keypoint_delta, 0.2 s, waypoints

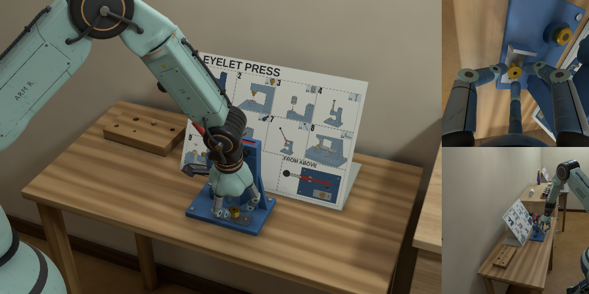R -6 915 1033, 4 98 22, 64 -19 74, 30, tips 0 -23 146, 20 11 146, -19 11 146. Base. Camera 1748, -2 59 81, 100 4 0

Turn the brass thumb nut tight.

R501492496496501499497499509t500501500i500500500m500500500
